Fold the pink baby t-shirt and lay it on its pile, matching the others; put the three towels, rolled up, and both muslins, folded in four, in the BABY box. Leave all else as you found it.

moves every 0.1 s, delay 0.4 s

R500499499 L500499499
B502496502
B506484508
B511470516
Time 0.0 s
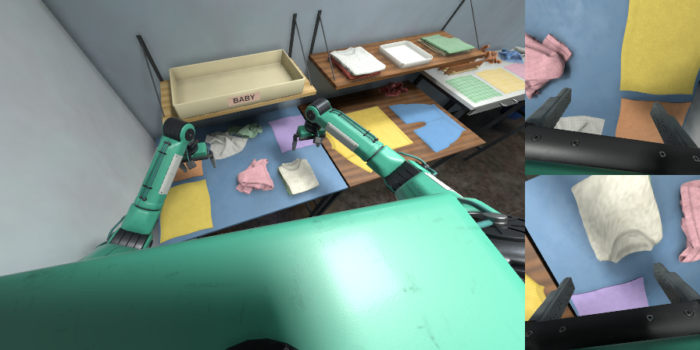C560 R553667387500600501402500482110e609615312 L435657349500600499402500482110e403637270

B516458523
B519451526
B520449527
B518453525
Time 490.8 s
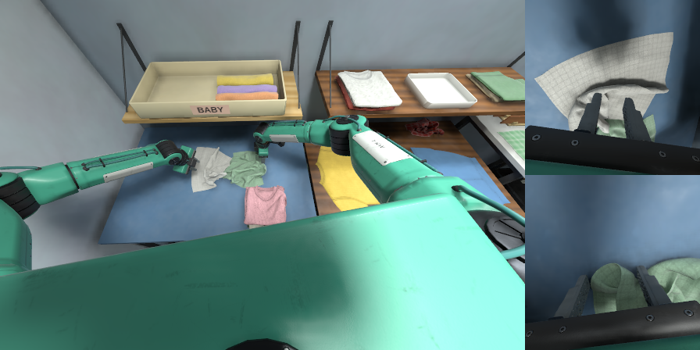C560 R501699398499599514503514401066e564597339 L421679366509593535530464588030e362584284

R501503499
R501502500500500500492
hold
R502502500501501499492
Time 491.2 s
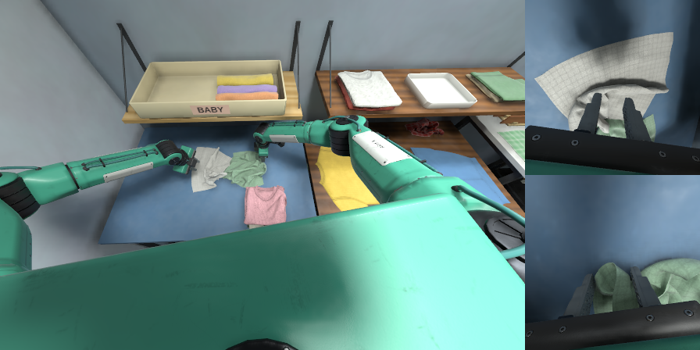C560 R501699398499599514503514401050e564597339 L421679367509593535530464588030e362584284

hold
R502501499501500500492
hold
R501501499501500500492
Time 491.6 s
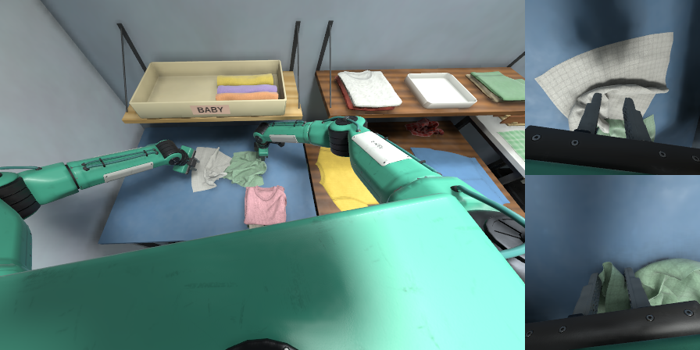C560 R501700398499599513503513401034e563597339 L421679367510593535530464588030e362584284

R501501499
R501500499500500500496
hold
R504496499505500500497e505494503
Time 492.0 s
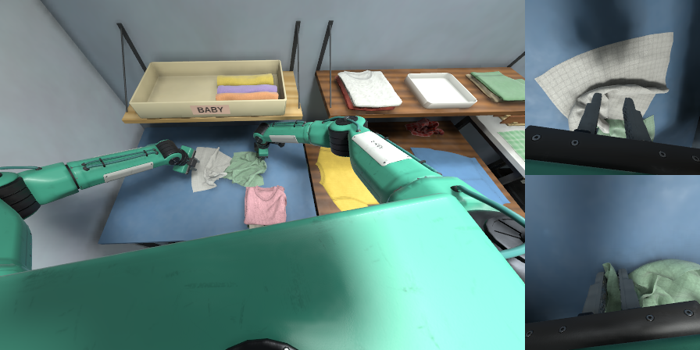C560 R501700398499599514502514401018e564597339 L421679367510593535530464588030e362584284

R506489498511500500500
R507483497513500500500
R507480496513500500500
R508479496513500500500
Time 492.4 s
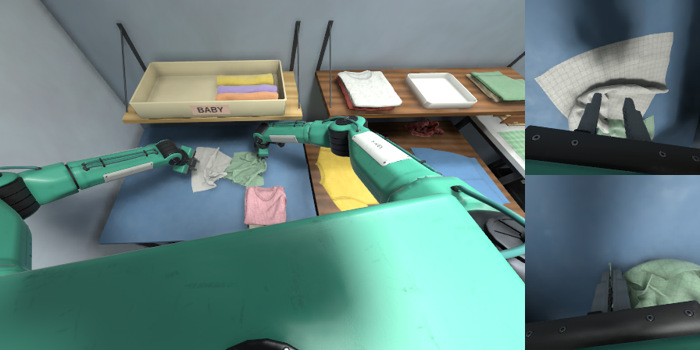C560 R501700398499599514502514401003e563597339 L421679367510593535530464588030e362584284

R507479496512500501500
R507479495511500501500
R507477495511500500500
R507476495511500500500e513489501
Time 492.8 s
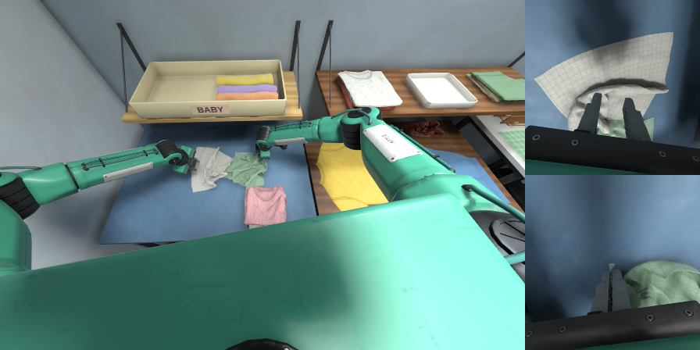C560 R503694397500595531502531405003e572591341 L421679366509593535530464588030e362584284

R507475494511500501500
R507474493511500501500
R508473493510500500500
R507473493509500500500
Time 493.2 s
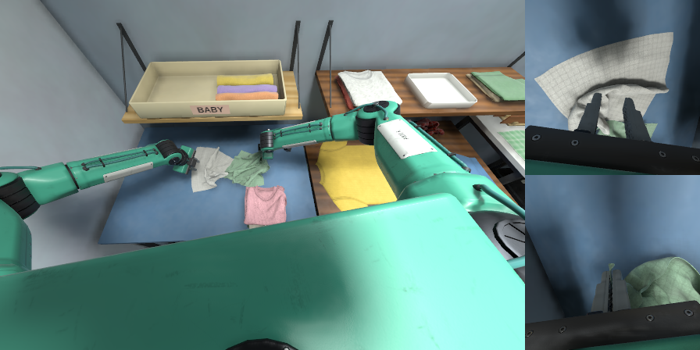C560 R506684395499588547502547412003e581586341 L421679366509593535530464588030e362584284

R507473492508500500500
R505480494506500500500
hold
hold
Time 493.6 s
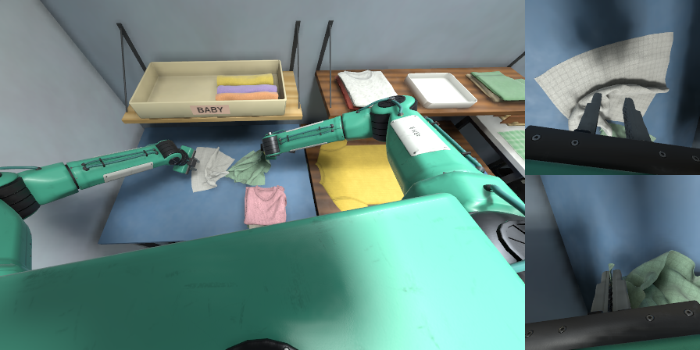C560 R509673392498579561502561421003e588582341 L421679366510593535530464588030e362584284

hold
hold
R501499499
hold
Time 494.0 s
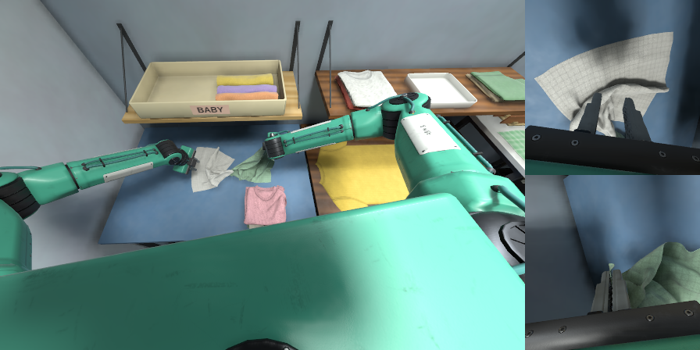C560 R511665390498574567502567426003e593580340 L421679367509593535530464588030e362584284

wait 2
R501496497498498506500e509496498
R500493495497495513500e522495493
R501492494496494516500e527496490
R501493494496494515500
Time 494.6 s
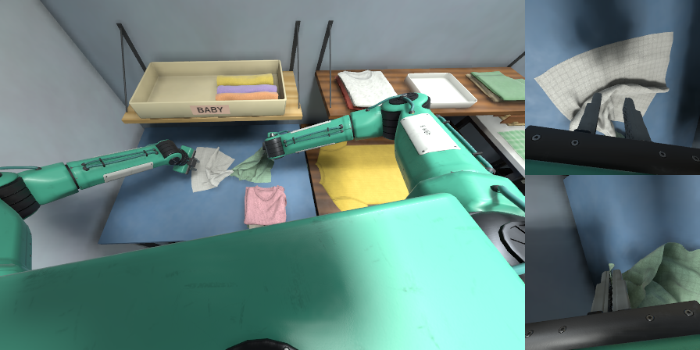C560 R511666390498574567502567426003e593580340 L421679367509593535530464588030e362584284

R500493495497494515500
R500493495497494516500
R500492494496494516500
R500491494497494515500
